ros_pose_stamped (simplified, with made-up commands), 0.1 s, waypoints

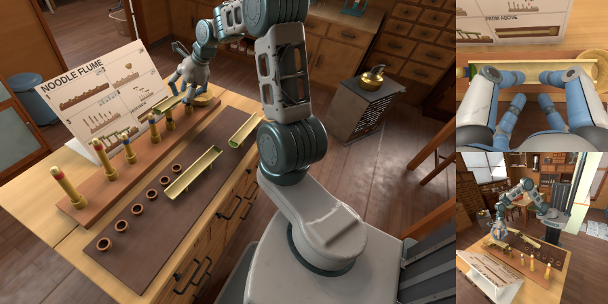R 660 -255 167, 40 8 -91, -64 -69 -34, 37, tips 0 -28 158, 28 0 158, 0 28 158, -28 0 157. Base. Camera 153 318 694, 31 -59 -74, -85 -53 6
pose: {position: {x: 0.6597, y: -0.2545, z: 0.1673}, orientation: {x: -0.903, y: 0.376, z: -0.174, w: 0.116}}
gripper: {position: 0.0367}
thumb: {thumb_x: 0.0000, thumb_y: -0.0278, thumb_z: 0.1576}
index: {index_x: 0.0281, index_y: 0.0000, index_z: 0.1576}
middle: {middle_x: 0.0000, middle_y: 0.0279, middle_z: 0.1576}
ring: {ring_x: -0.0276, ring_y: 0.0000, ring_z: 0.1575}
base: {forward: 0.0000, left: 0.0000, turn_left: 0.000}

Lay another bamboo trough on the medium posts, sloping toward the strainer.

pose: {position: {x: 0.6026, y: -0.2719, z: 0.1719}, orientation: {x: -0.903, y: 0.376, z: -0.173, w: 0.116}}
gripper: {position: 0.0366}
thumb: {thumb_x: 0.0000, thumb_y: -0.0278, thumb_z: 0.1580}
index: {index_x: 0.0282, index_y: 0.0000, index_z: 0.1577}
middle: {middle_x: 0.0000, middle_y: 0.0277, middle_z: 0.1578}
ring: {ring_x: -0.0274, ring_y: 0.0000, ring_z: 0.1579}
base: {forward: 0.0001, left: 0.0000, turn_left: -0.001}
